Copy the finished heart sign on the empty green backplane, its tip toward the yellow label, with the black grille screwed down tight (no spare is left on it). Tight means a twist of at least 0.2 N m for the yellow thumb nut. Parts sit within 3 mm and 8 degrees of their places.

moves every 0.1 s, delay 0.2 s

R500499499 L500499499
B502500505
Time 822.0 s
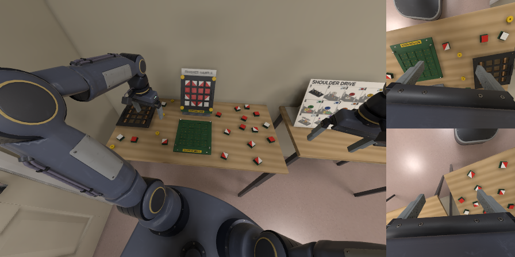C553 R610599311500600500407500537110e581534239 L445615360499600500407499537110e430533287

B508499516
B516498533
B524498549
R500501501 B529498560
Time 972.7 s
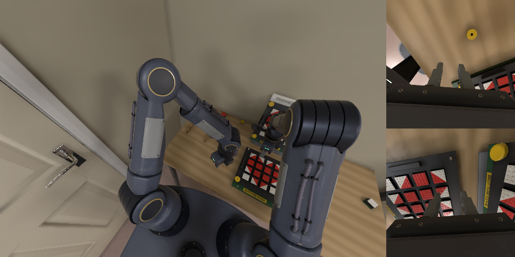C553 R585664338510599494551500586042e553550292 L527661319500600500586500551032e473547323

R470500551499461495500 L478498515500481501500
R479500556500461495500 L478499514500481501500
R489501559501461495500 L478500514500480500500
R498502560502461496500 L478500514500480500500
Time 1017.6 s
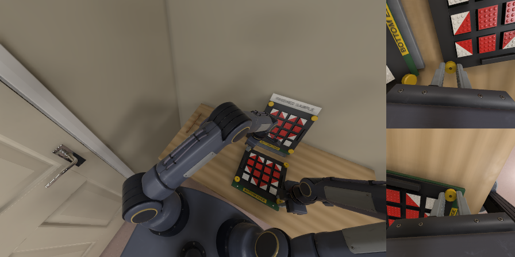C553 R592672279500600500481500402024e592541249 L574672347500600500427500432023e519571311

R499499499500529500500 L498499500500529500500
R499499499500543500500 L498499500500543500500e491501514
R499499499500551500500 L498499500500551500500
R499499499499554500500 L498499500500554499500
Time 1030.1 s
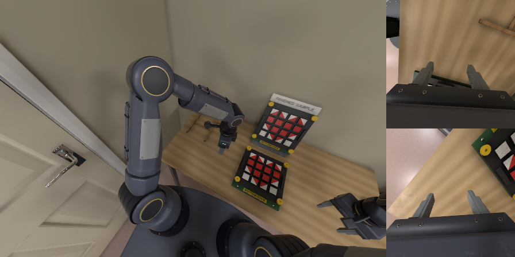C553 R621650262500600500466500594070e576532235 L531650337500600500530500595070e470544322

hold
hold
hold
hold
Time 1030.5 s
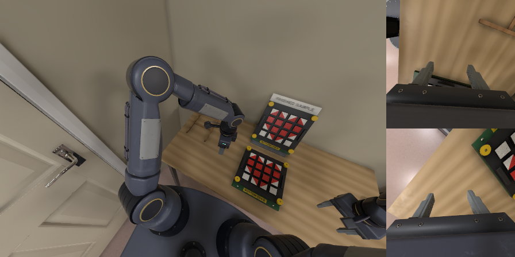C553 R621650262500600500466500594070e576532235 L531650337500600500530500595070e470544322

done
